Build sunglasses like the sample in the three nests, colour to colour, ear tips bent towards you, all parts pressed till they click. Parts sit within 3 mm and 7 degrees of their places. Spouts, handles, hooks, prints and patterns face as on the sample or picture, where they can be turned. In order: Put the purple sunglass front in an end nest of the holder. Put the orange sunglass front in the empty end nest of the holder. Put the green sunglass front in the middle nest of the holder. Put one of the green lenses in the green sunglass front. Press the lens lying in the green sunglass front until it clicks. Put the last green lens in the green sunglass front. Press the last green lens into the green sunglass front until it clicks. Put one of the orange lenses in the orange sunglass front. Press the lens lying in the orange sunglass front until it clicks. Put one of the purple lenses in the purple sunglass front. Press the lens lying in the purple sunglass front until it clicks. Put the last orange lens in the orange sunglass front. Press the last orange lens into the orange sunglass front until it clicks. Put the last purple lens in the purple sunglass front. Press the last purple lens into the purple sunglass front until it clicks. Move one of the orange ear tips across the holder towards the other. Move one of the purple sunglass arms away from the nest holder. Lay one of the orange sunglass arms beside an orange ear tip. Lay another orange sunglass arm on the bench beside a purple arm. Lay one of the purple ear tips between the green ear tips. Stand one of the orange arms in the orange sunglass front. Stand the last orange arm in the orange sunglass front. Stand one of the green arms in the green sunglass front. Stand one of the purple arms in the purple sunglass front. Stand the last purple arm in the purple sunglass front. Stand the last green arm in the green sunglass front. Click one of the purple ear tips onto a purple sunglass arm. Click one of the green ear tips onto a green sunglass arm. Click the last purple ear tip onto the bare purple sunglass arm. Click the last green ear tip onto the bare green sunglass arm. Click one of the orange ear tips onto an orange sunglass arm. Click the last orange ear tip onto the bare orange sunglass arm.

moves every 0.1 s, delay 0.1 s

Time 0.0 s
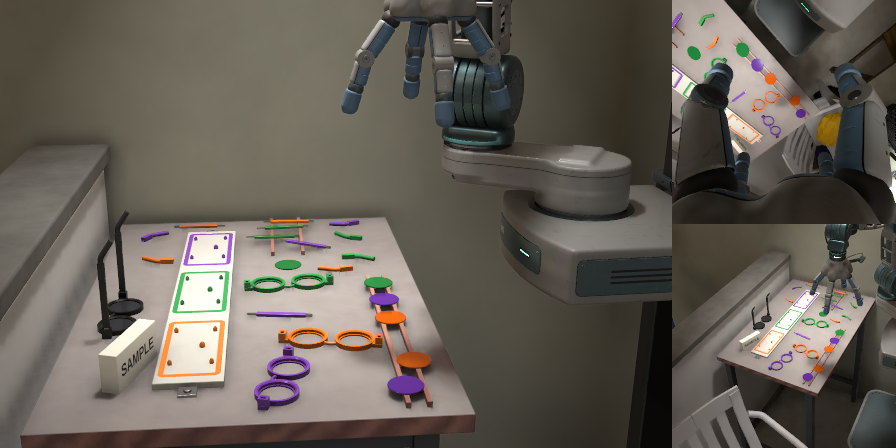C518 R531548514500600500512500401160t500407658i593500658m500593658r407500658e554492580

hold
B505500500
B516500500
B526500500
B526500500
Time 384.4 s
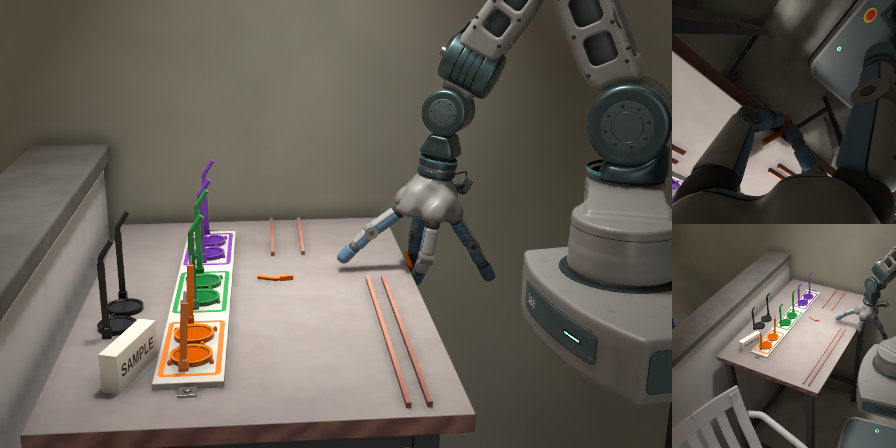C518 R534628577483599499509500400005t500488658i619500643m500513658r383500644e581502564

R500486500500500496500
R498475500500500495500
R495468500501501494500i501500499r499500500
R485471499501504495500
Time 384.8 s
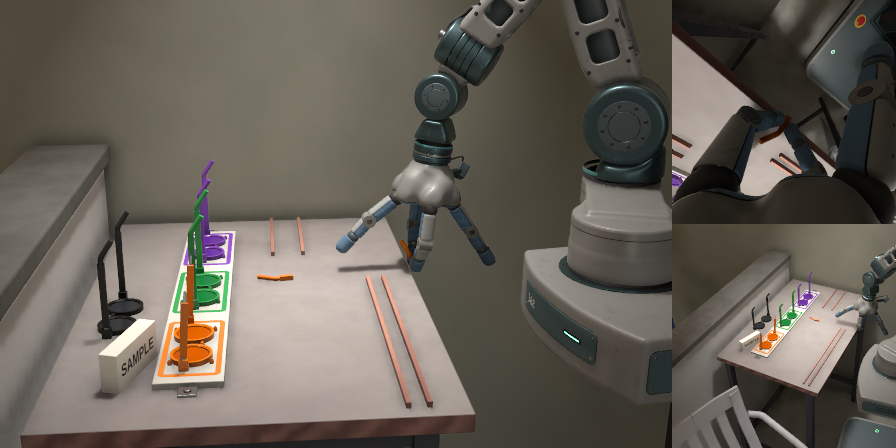C518 R534618577489599499508500400005t500488658i618500643m500513658r382500644e585499561

R473479496500507497500
R459481491500512498500i499500501r499500499
R451478484500515500500i499500501r498500498e478504496
R449477472500515504500
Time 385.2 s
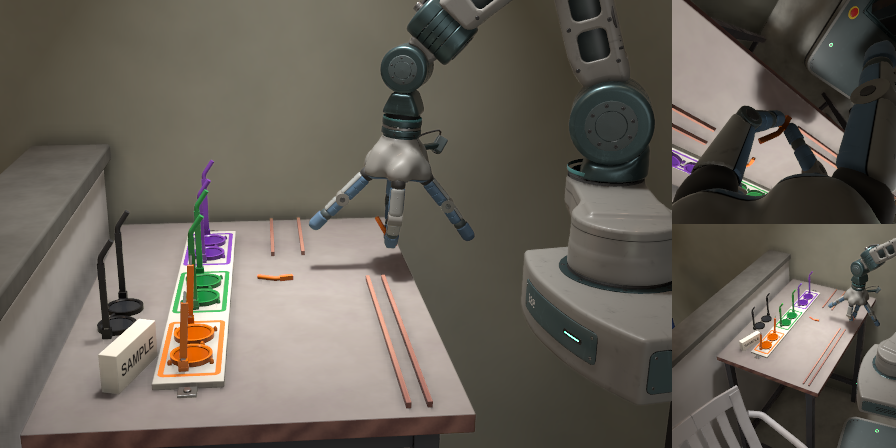C518 R518609573492600501493500400005t500488658i619500643m500513658r381500643e579499559

R453479463501515508500i501500499
R454481456502515511500
R455482453503514512500
R457482452503513511500
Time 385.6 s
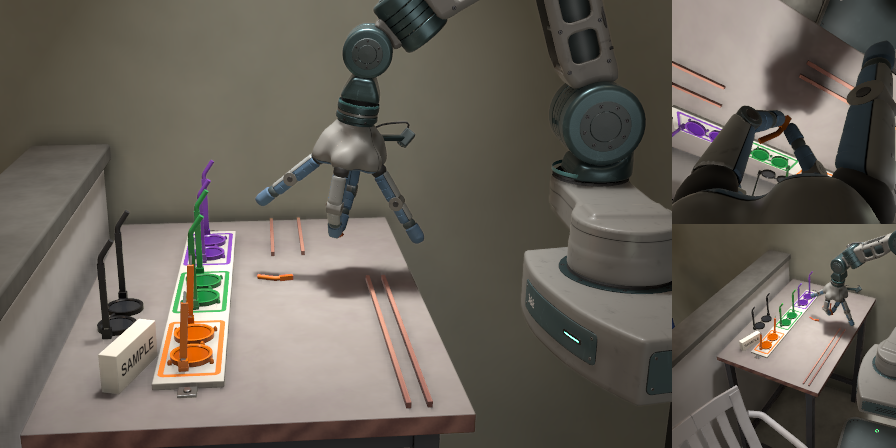C518 R499601556480598506472501404005t500488658i619500643m500513658r380500642e573499554

R458483452504513511500
R457483452504514511500
R457483452505514511500
R456483452506514511500
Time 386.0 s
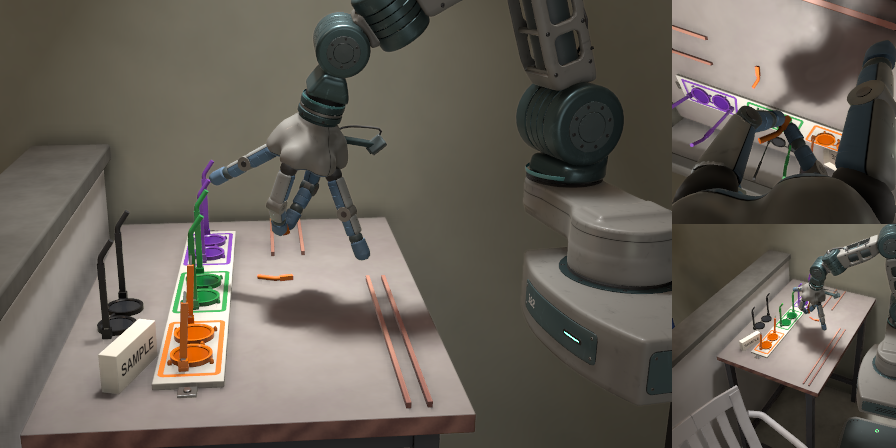C518 R481593537468593517453500412005t500488658i619500642m500513658r380500642e562499544

R456483452506513510500e461514460
R458485455506512509500
R462489462506511508500
R467498475504507506500
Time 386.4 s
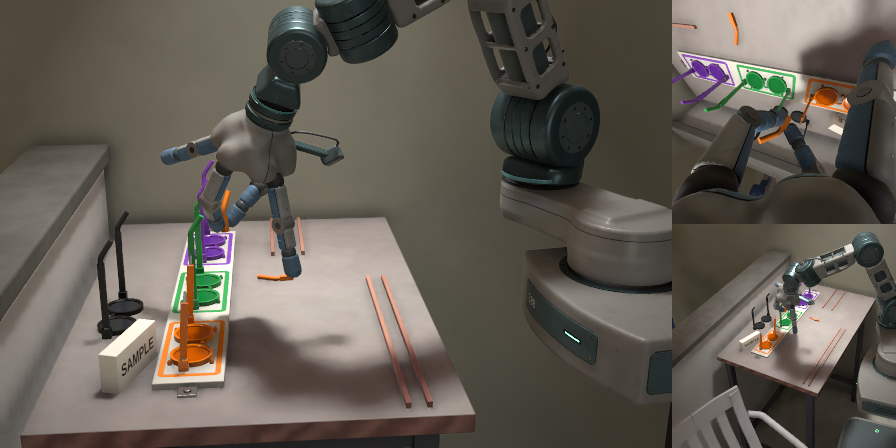C518 R463587519461587531438500421005t500488658i619500642m500513658r380500642e546505527

R475505488502503503500
R485505498
R491503500
R496502500
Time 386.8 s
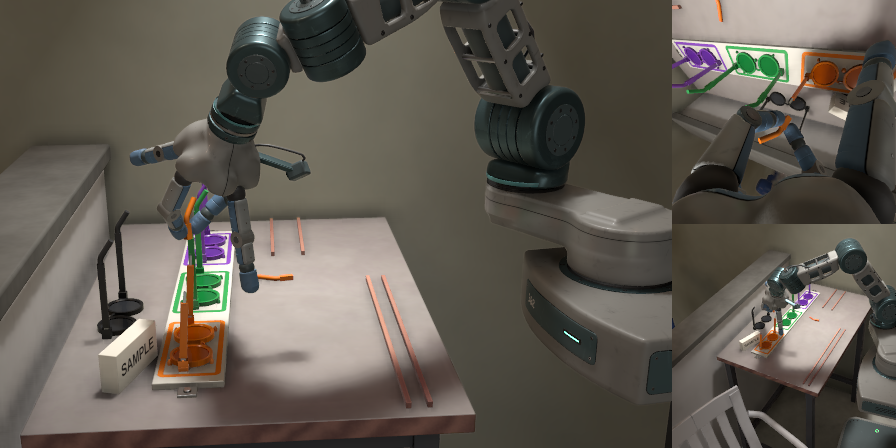C518 R456589515460585534436500423005t500488658i619500642m500513658r380500642e539508522

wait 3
R500500500
hold
hold
R500500500501507500500t500504498m500495497
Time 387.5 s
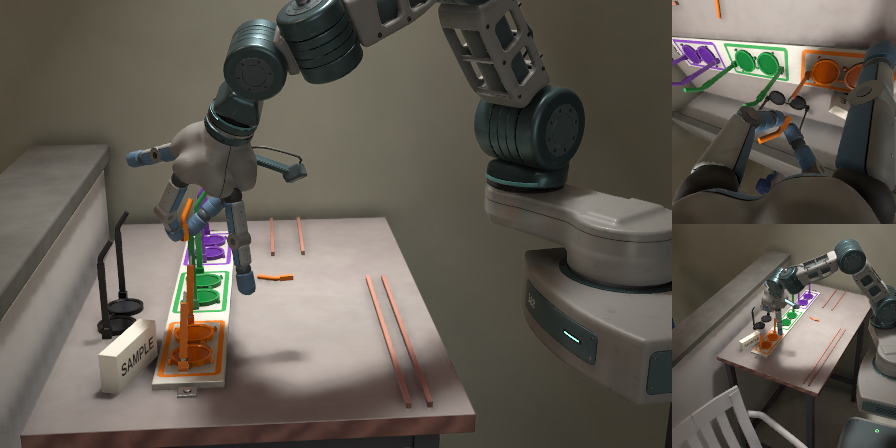C518 R455589515459585534436500423005t500488658i619500642m500513658r380500642e538509522

R500501501501514501500i499500501m500494497r502500501
R499503500502521501500i498500502r503500502
R500503502502527501500r504500503
R499503502502532500500i498500502r507500505
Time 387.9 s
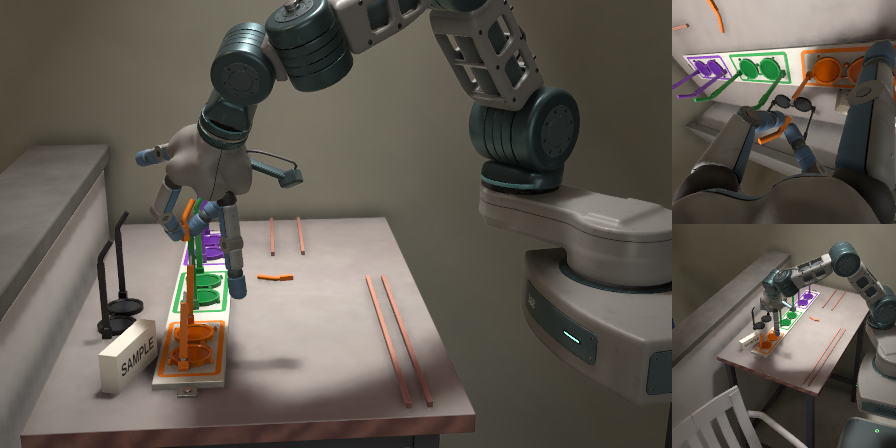C518 R455589516467584543421500439004t500489657i618500643m500512657r382500643e531512513

R499504502503533500500
R499504501503529500500r507500505
R500504501503524500500e472509471
R500505501502515500500
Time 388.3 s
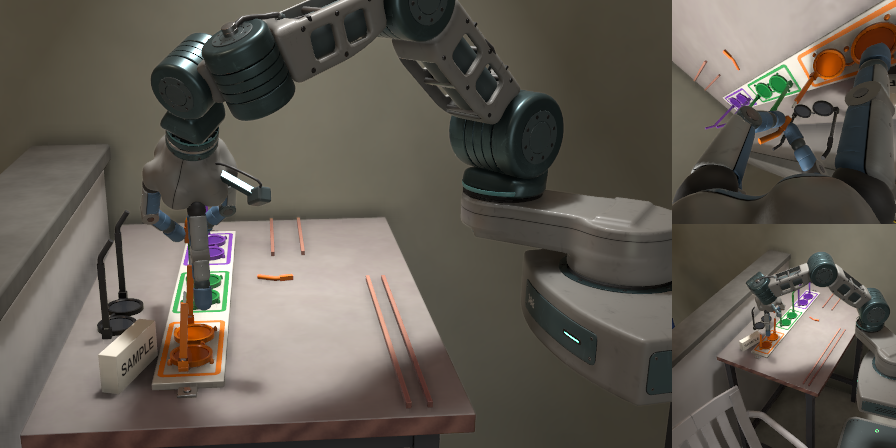C518 R455591517489583555402501479004t500489657i617500645m500512657r389500648e517518500

R500506500501507500500
R500505500
R500503501501501500500e500498498
Re500495497
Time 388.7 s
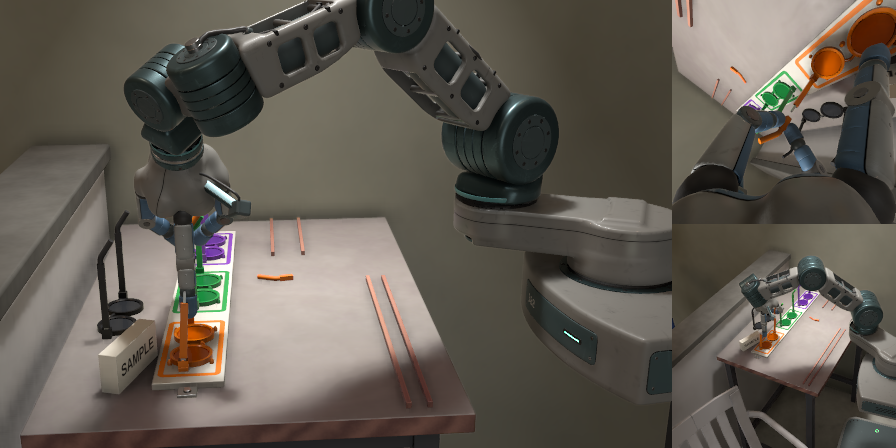C518 R456593517495582557401501489004t500489657i617500645m500512657r391500650e514519498

hold
hold
hold
hold
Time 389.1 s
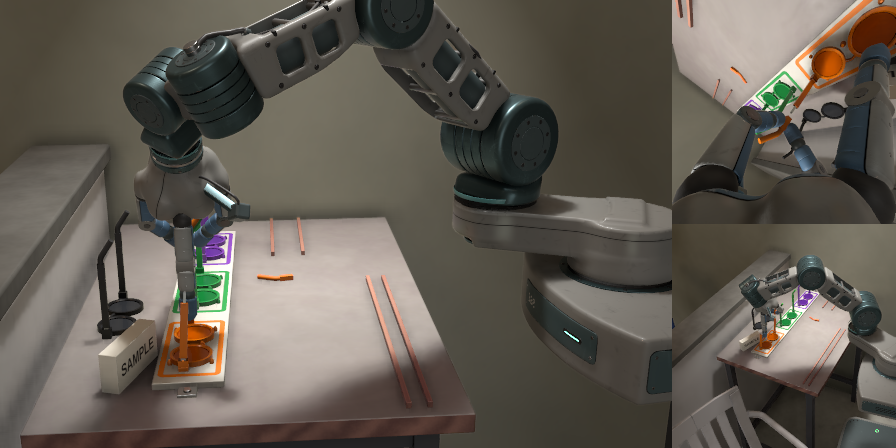C518 R456593517495582558401501489004t500489657i617500645m500512657r391500650e514518497

hold
R500500500
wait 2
R501501499504500502500
R502503498508500503500e500500485
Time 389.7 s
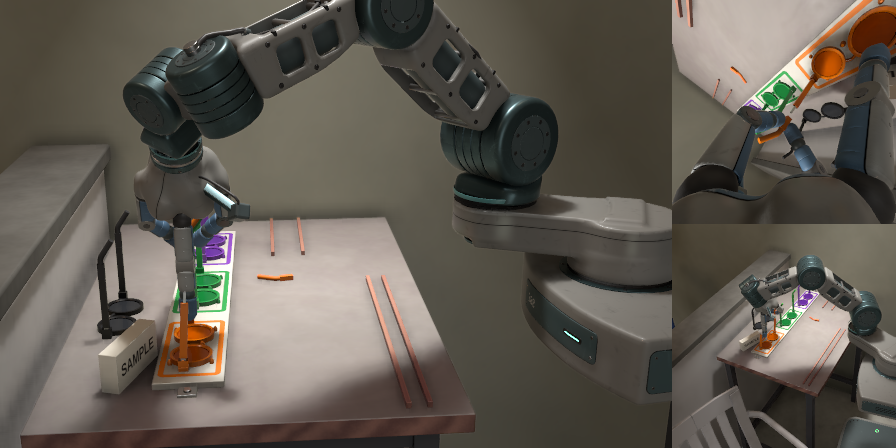C518 R456593518495581558401501489004t500489657i617500645m500513657r391500650e514519496

R502504497507500502500
R501503498
R500503501
R500504500
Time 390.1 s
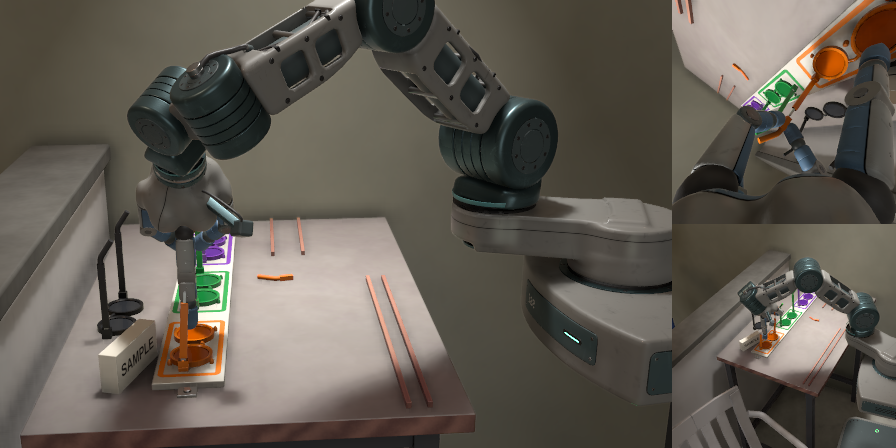C518 R456594517493577564401499489004t500489657i617500645m500513657r391500650e514519493

R500505499
R500506499
hold
hold
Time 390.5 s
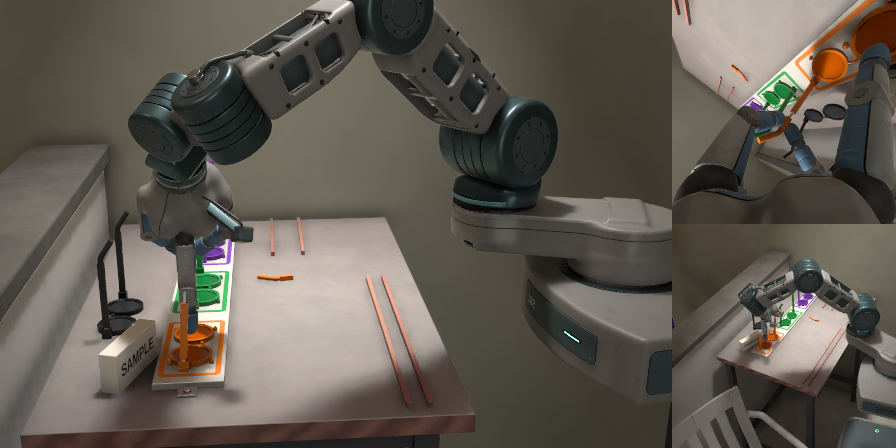C518 R456596517493576564401500489004t500489657i617500645m500513657r391500650e514520492

hold
hold
R498500497500499500500
R496500493500498500500t500502499m500495498r499500499
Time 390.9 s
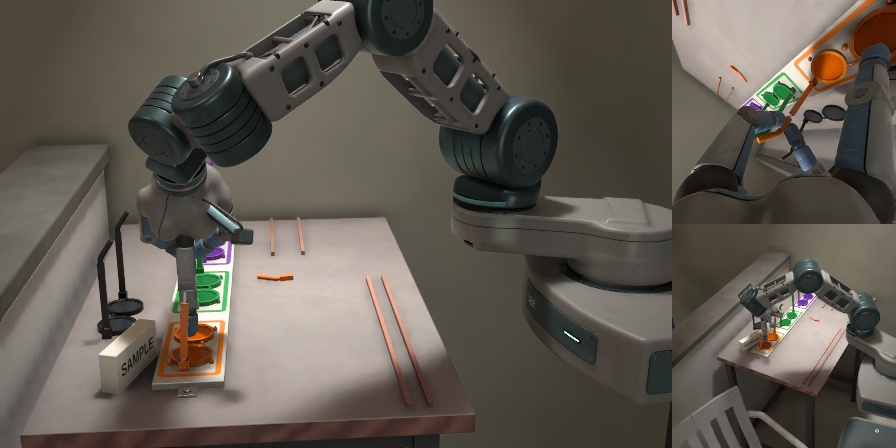C518 R456596517493577564401500489004t500489657i617500645m500513657r391500650e514520492

R497500494m500496498r497500498
Ri501500499r496500497
Ri502500498m500496498r496500497
Rr496500497
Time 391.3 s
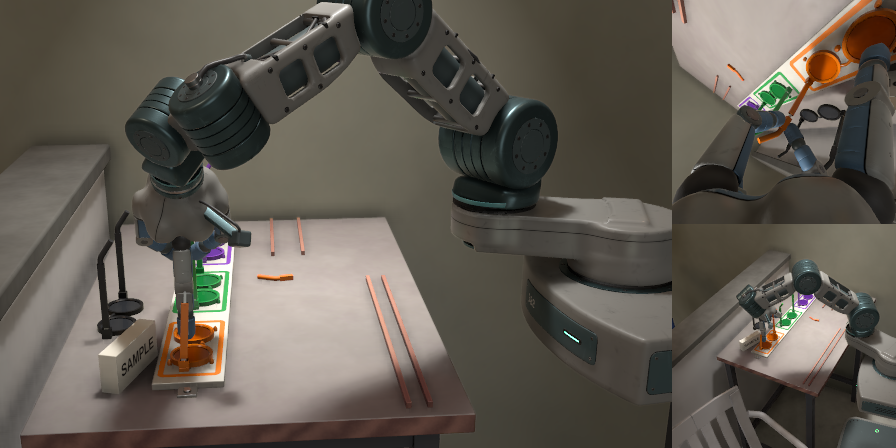C518 R455596515492577564401500488005t500489657i617500644m500513658r388500648e513520491

Rt500501499i502500498r497500498
R500500500502500500500t500505497m500490495r497500498
R500501499506500500500t500512493i499500500m500480488r501500501
R500501498507500501500t500518489i494500505m500471480r506500504e494504482
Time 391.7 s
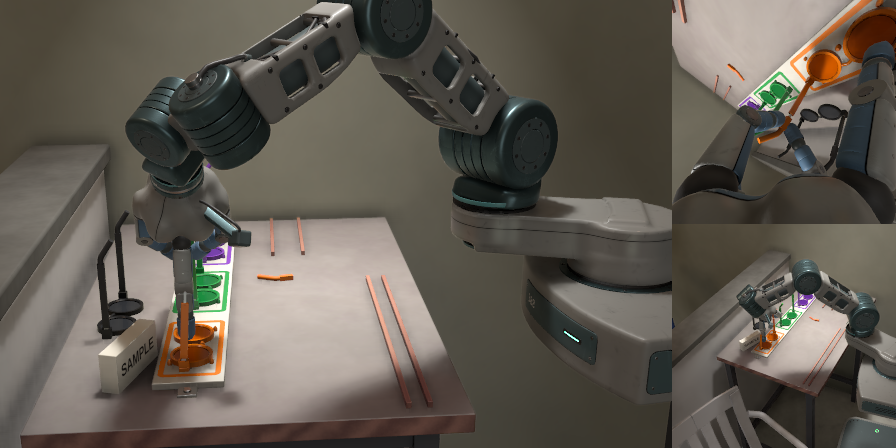C518 R455596515492575565401500488004t500489657i619500643m500512657r384500645e513521489

R500501498505500501500t500519488i493500505m500470479r507500505
Rt500518489i493500505r507500505
Ri493500505r507500504
Ri493500505m500470479r507500504
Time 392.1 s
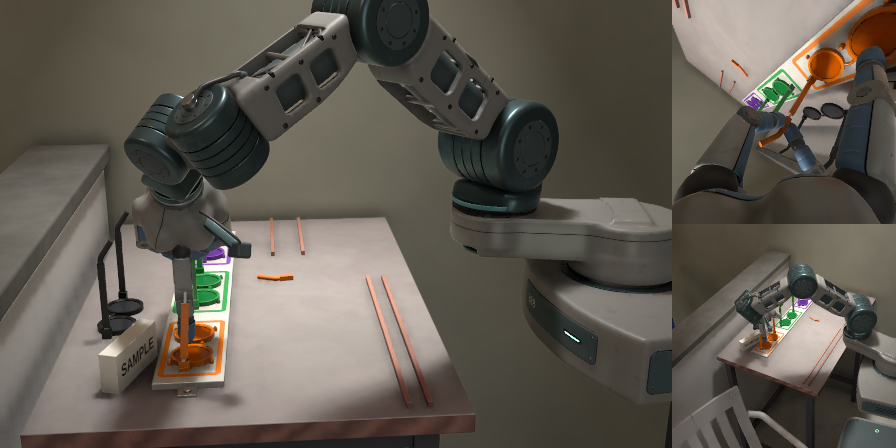C518 R455597515491571570401500488001t500491656i612500648m500511657r391500650e512522486

Ri493500504r507500504
R500502500i495500503r507500504
R500506501
R500508500i496500502
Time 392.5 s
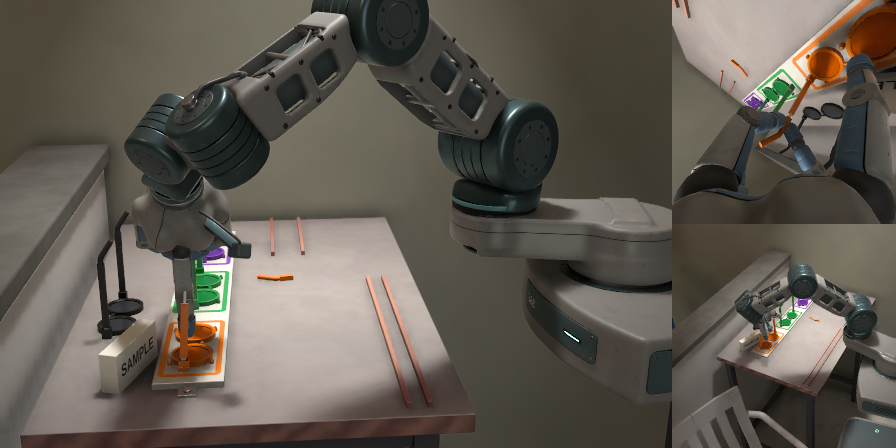C518 R455597514491571570401500488001t500491656i604500653m500511657r399500655e512522486

R500509500
R500509500
R500510501t500517490i497500501r501500500
hold
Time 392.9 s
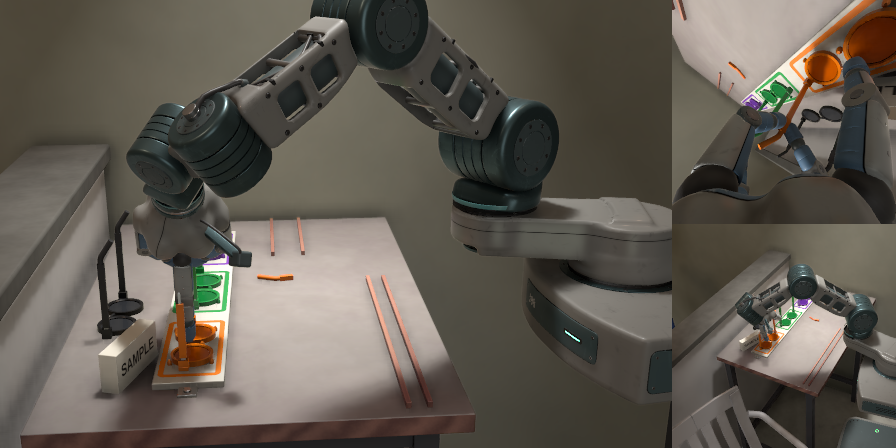C518 R455599514490571570401499488001t500491656i601500654m500511657r401500656e512523486

R499509501t500518489i497500501r501500500
hold
hold
hold
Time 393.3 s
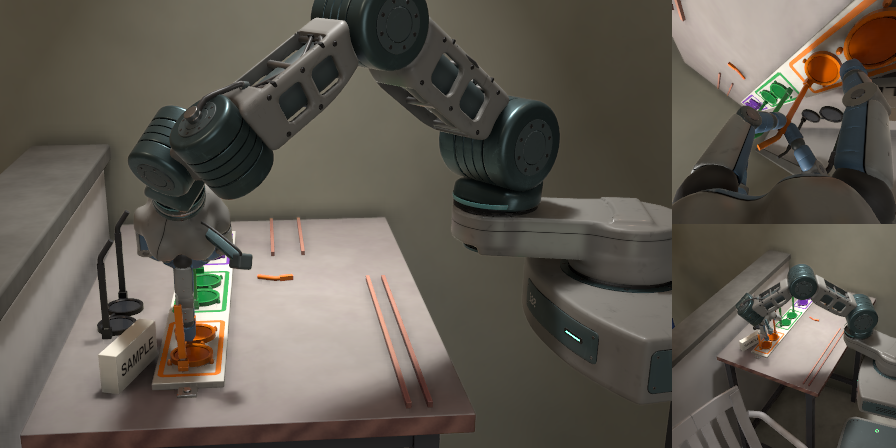C518 R455600515490571570401498488001t500491656i598500655m500511657r403500656e512523486

R499506500t500511494m500481489
R499504500t500502499m500497498
R499502500t500498500m500502500
R499500500t500496500m500504500
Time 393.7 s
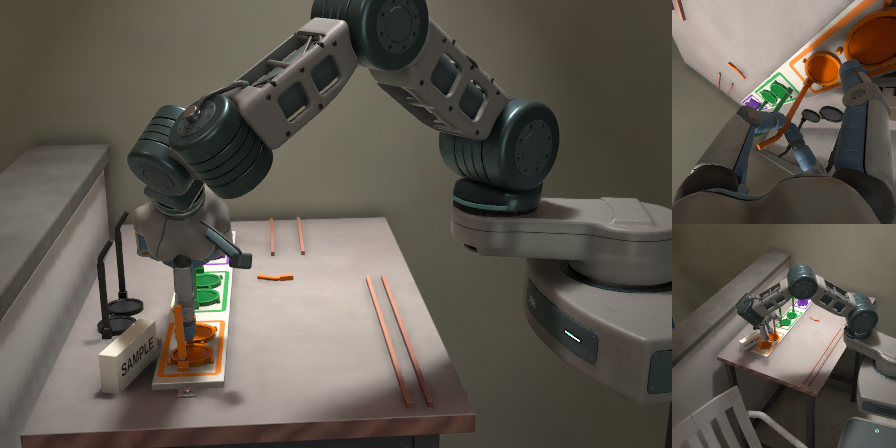C518 R455599515491571570401499488003t500490656i598500655m500513657r403500656e512523486

R499499501500501499500t500494500i505500498m500505500r495500498
R500497501t500493501i515500491m500505500r486500492
R500498500500501500500i518500489r485500491
Ri517500489r485500491
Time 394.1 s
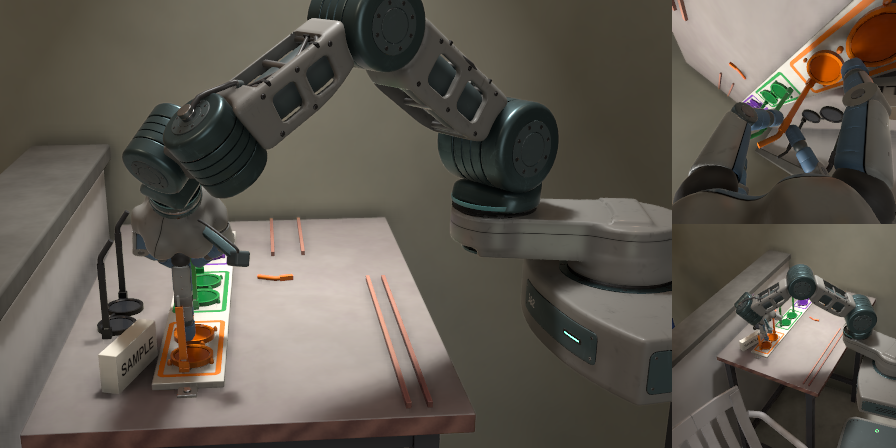C518 R455599515492571570401500489015t500483656i606500651m500518657r395500652e511523486

R500500500i514500490r487500491
Rr489500492
Ri505500495r492500493
Ri503500497
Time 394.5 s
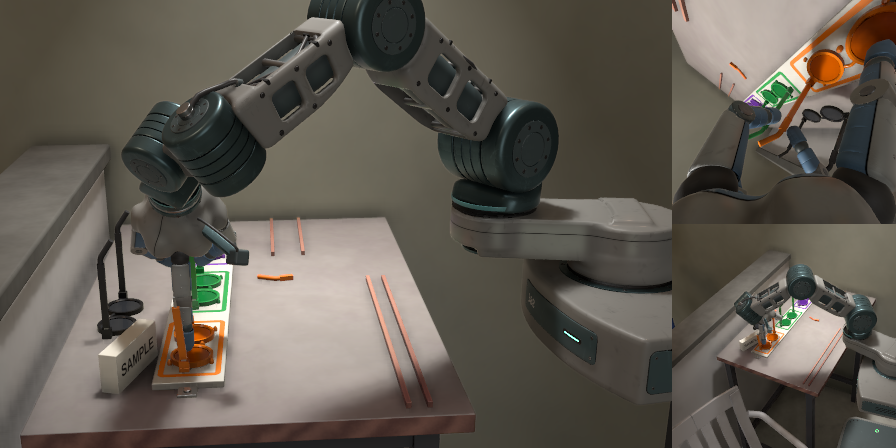C518 R455599515492571570401500489018t500482657i622500640m500519657r380500642e511523486

hold
hold
R501499499500493500500r499500499
R503497497500485500500
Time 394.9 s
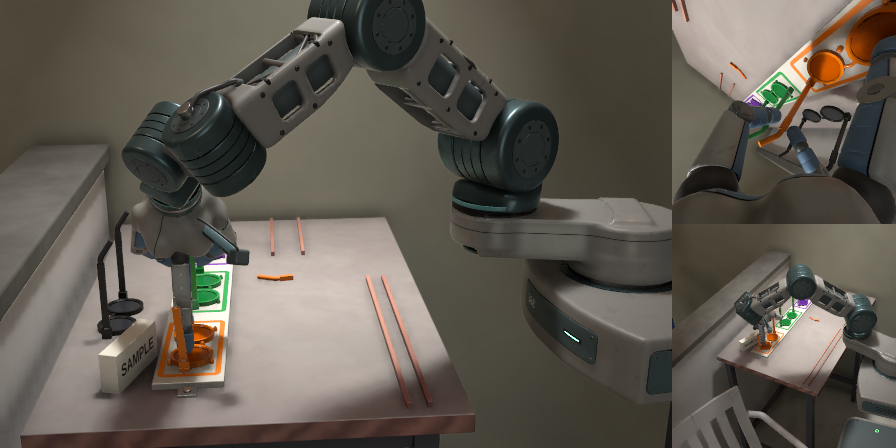C518 R455599514492571570401500488018t500482657i624500638m500519657r377500639e512522486

R507490492500477500500
R510485486499472499500
R516481487494471497500
R520480493490473494500
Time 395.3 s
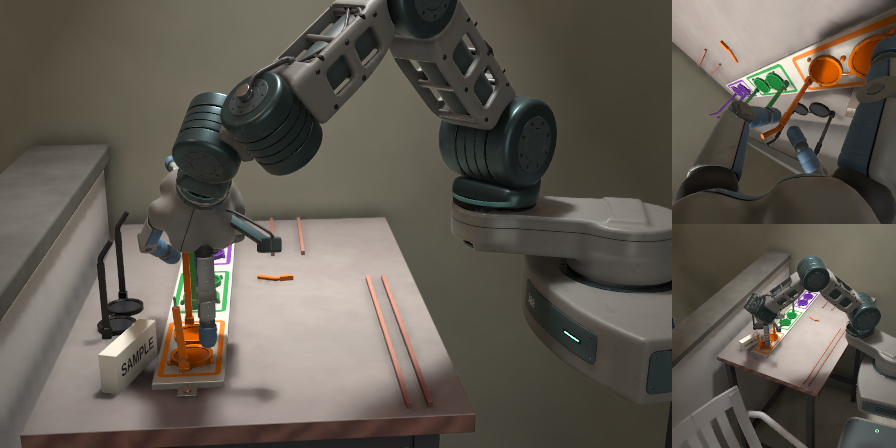C518 R457594510469572562411501455018t500482657i624500638m500519657r376500638e527509496

R521480498487475491500
R520483501487476489500
R518493513489475488500
R516504529490475487500
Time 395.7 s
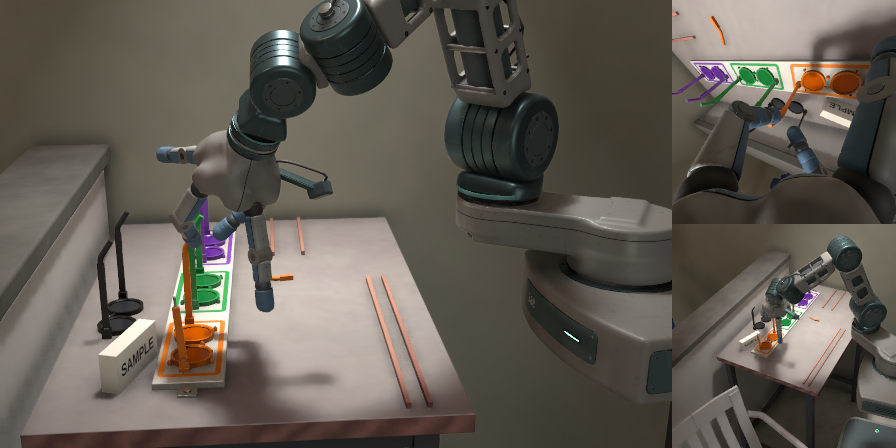C518 R466587509460585536433500426018t500482657i624500638m500519657r376500638e544499519

R512514543491474487500
R510520551492474487500
R510524555494474486500
R509524556495474485500
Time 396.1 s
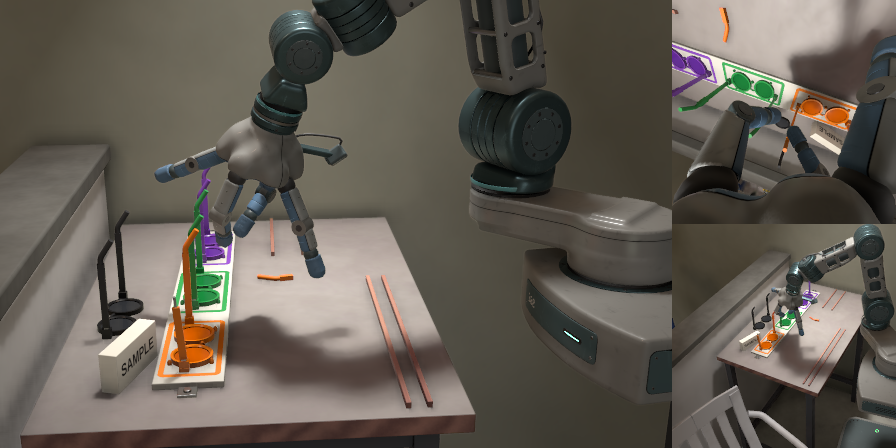C518 R471594526468594513465501406018t500482657i624500638m500519657r376500638e551498538

R508524556496474485500
R509525555498474486500
R509524552500475487500
R508522547501477488500
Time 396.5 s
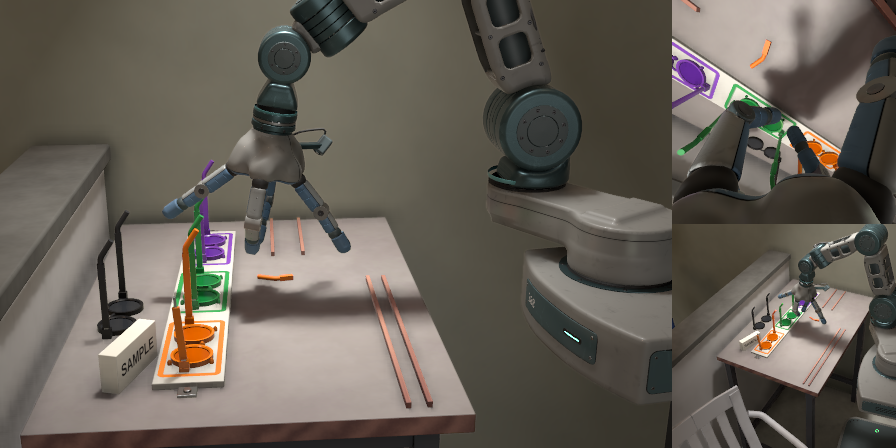C518 R476605548486599500502500400018t500482657i624500638m500519657r376500638e544502548

R506517536501482490500
R504512524501488493500
R502506512501493497500
R501503506501497499500
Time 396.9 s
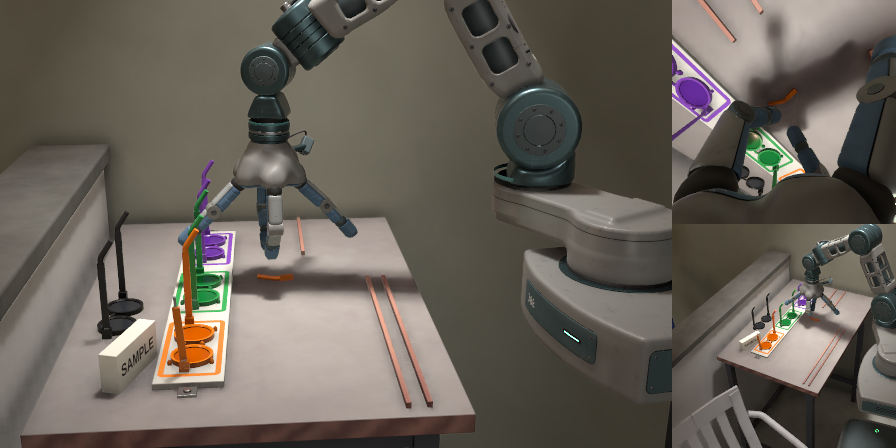C518 R478611561499600499525499403018t500482657i624500638m500519657r376500638e538506553

R500501503501499499500
hold
hold
hold
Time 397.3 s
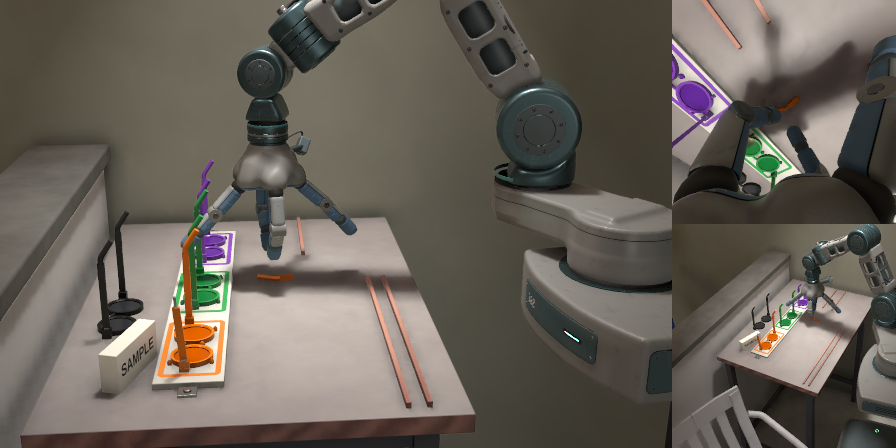C518 R478611563500600500527500404018t500482657i624500638m500519657r376500638e537506553

hold
R505509501
R509517502500501500500
R510520503500502500500
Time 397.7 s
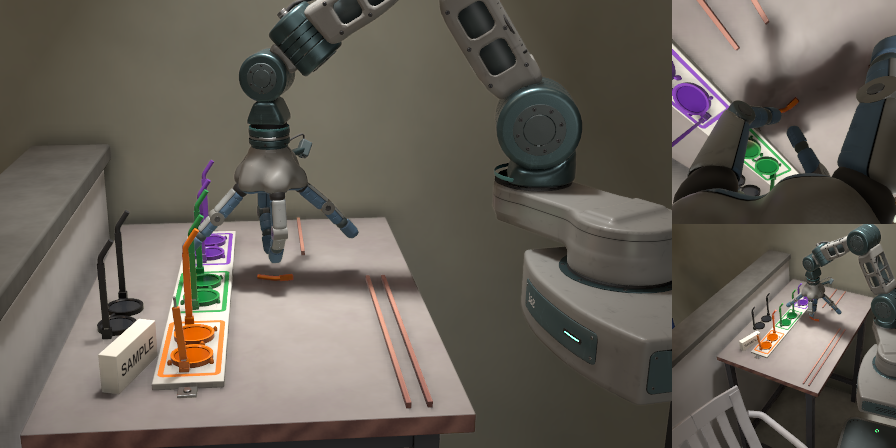C518 R480615563500600500527500404018t500482657i624500638m500519657r376500638e537506554

R508517502
R505514501500501500500
R502512500
R500507500
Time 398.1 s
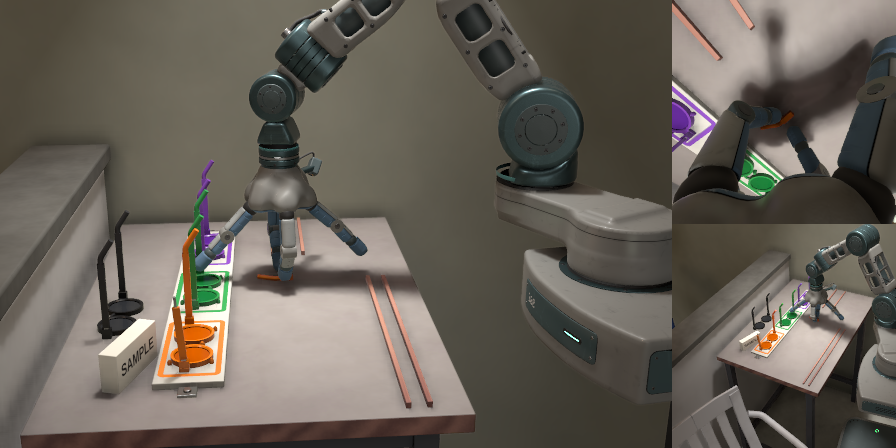C518 R482621563500600500525500403018t500482657i624500638m500519657r376500638e535508555

hold
hold
R500501500
hold
Rm500500501
Rt500500501
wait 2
R500502500t500499500
Rt500505500m500495500
hold
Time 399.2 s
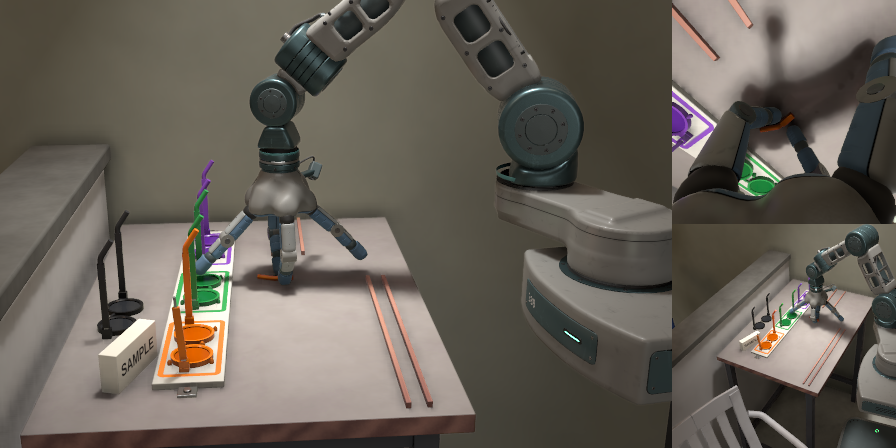C518 R482622563500600500525500403017t500482658i624500638m500518658r376500638e535508555

Rt500505500m500495500
Rt500505500m500495500
R500502500t500505500m500495500
Rt500505500m500495500
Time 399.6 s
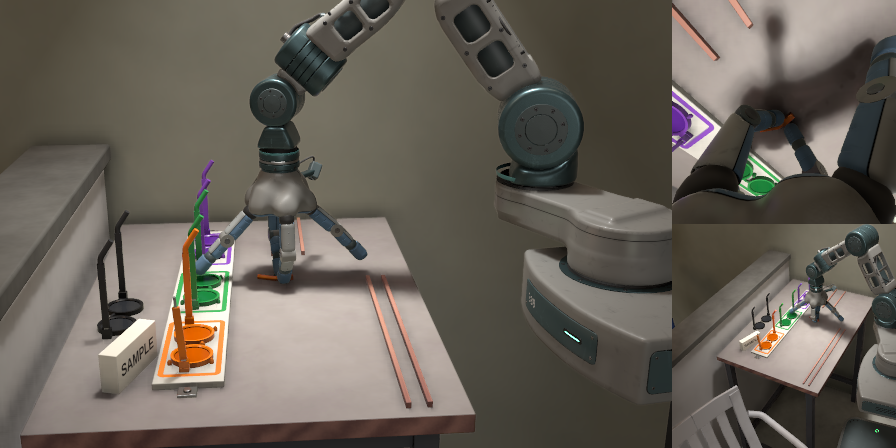C518 R482622563500600500525500403004t500489658i624500638m500512658r376500638e535508555

Rt500501499m500498499
Rt500502498i497500503m500496497r502500502
Ri495500504r503500503
Ri494500505r504500504
Ri494500505
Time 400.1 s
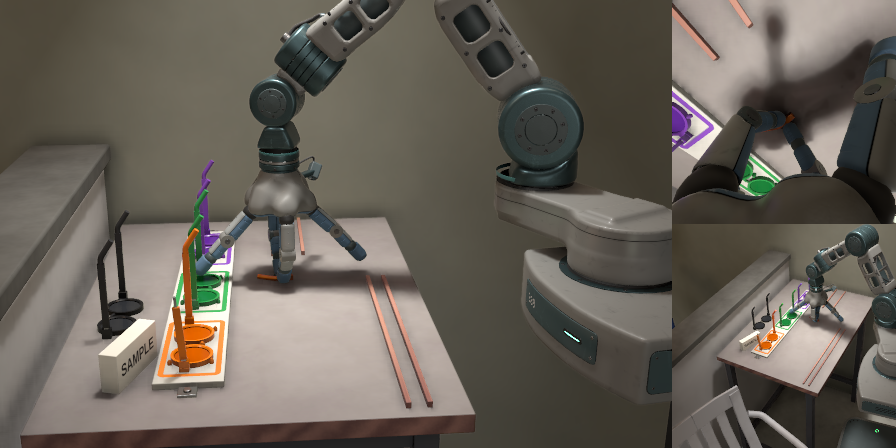C518 R482622563500600500525500403003t500490657i621500641m500512657r378500640e535508555

hold
Ri496500503r502500501
R502501500
R511502503500501500500
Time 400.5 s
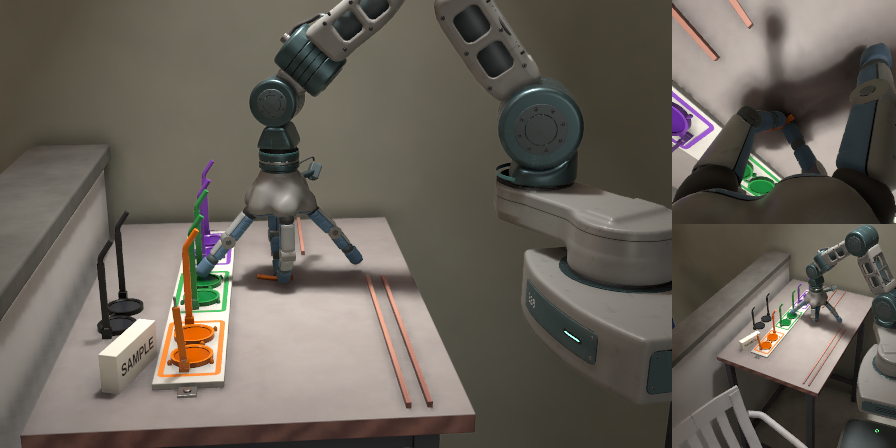C518 R482622563500600500525500403003t500490657i615500645m500512657r381500643e535508555

R523502506500503500500r504500503
R533501509500504500500
R538501511500504500500
R539501511500504499500
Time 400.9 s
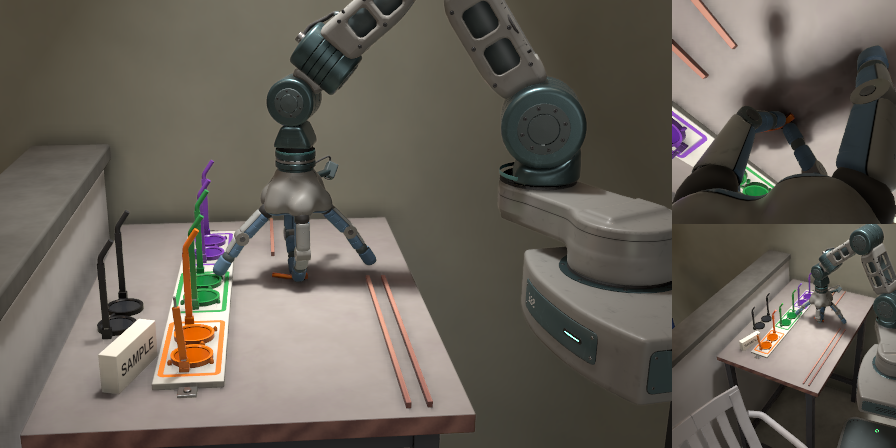C518 R491622566499600500521500402002t500490657i614500646m500511657r384500645e543505557

R539501511500504499500
R539501511500504499500
R539501511500504500500
R539501511500504500500
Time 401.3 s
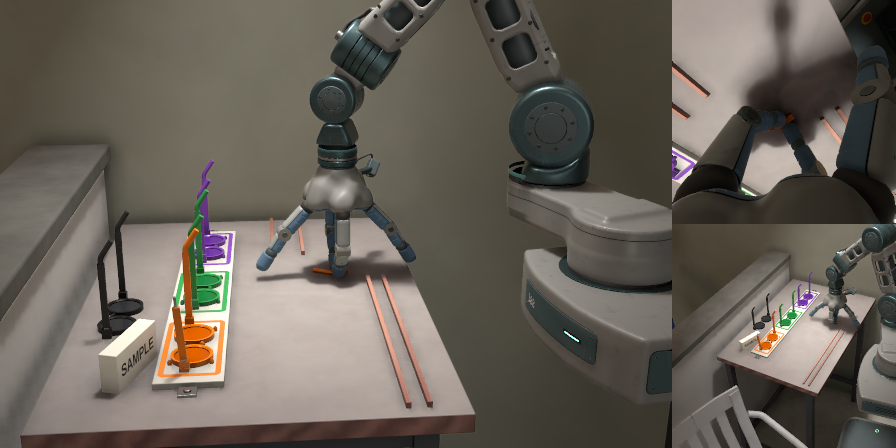C518 R507622570500600500516500401002t500490657i614500646m500511657r385500646e554501559

R539501511500504499500
R537501510500504499500e528497506
R534501509500503499500e529499507
R528501507e523500505
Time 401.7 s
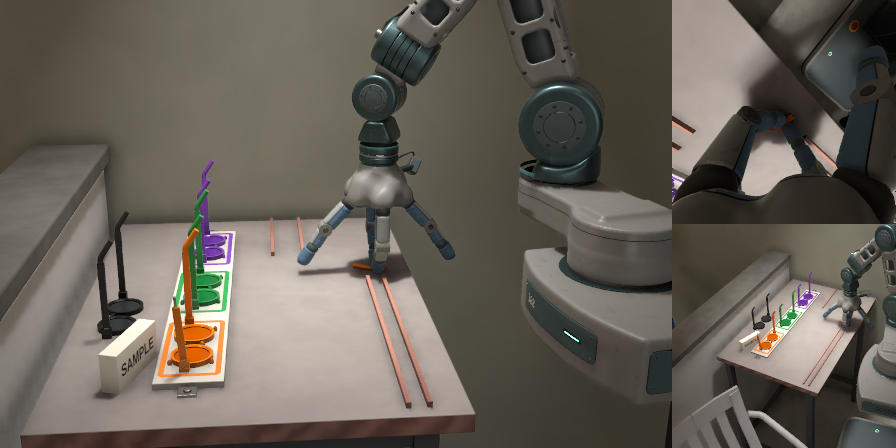C518 R522622575500600501510501401002t500490657i614500646m500511657r385500646e566499561

R519501504e516499503
R513501502
R512500501
R509500500499501500500
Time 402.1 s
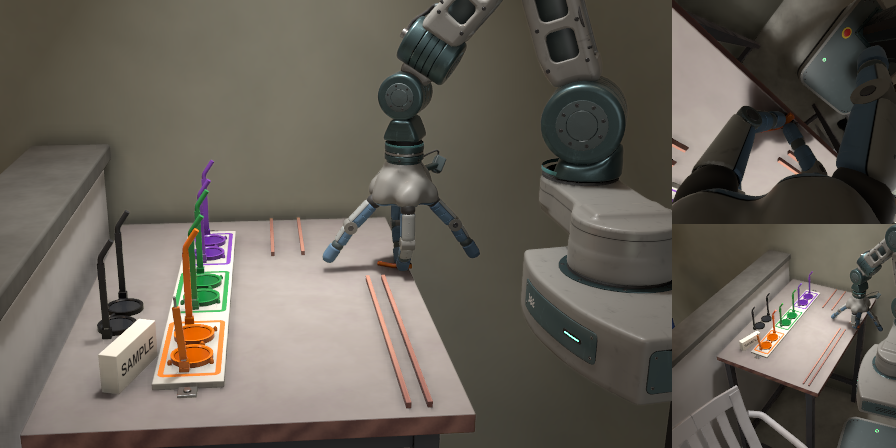C518 R530622576500600501509501400002t500490657i614500646m500511657r385500646e572499561

R504500500
R501500501500500500500e504502502
Re504503501
R501500500
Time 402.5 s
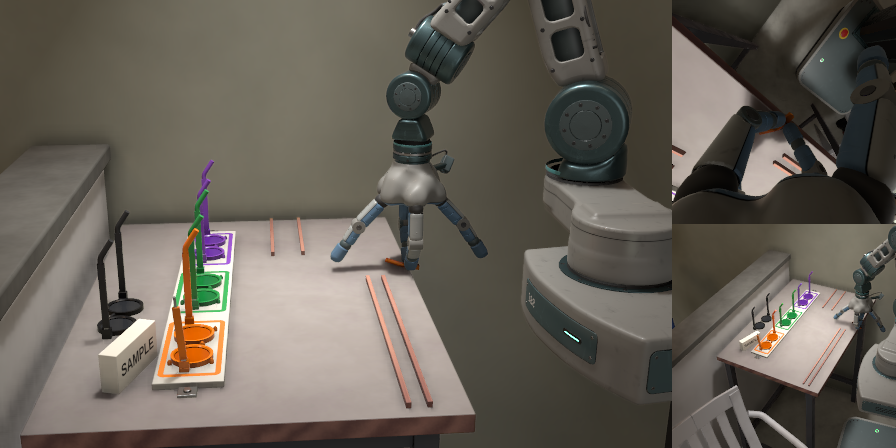C518 R532622577500600500509500400003t500490657i614500646m500511657r385500646e573499562

Rm500497499
hold
hold
Rt500501499m500498499
